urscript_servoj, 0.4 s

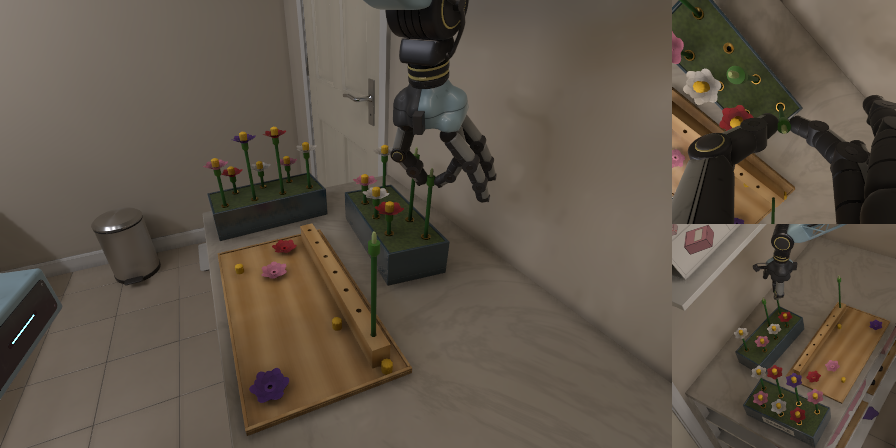R joints -2 38 28 84 -16 49 70, 811 306 210, 18 16 -97, 79 -62 4, 10, tips 0 -18 175, 30 96 176, 0 15 177, -30 95 176. Torso joints 439. Camera 543 -266 479, 13 85 -51, 98 -18 -5
servoj([-0.0400, 0.6604, 0.4885, 1.4582, -0.2849, 0.8637, 1.2255])
rq_move(238)
set_thumb([0.000, -0.018, 0.175])
set_index([0.030, 0.096, 0.176])
set_middle([0.000, 0.015, 0.177])
set_ring([-0.030, 0.095, 0.176])
set_torso([0.439])

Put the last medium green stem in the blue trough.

servoj([-0.0501, 0.6864, 0.4687, 1.4897, -0.2950, 0.8029, 1.2324])
rq_move(255)
set_thumb([0.000, -0.017, 0.175])
set_index([0.030, 0.095, 0.176])
set_ring([-0.030, 0.094, 0.176])
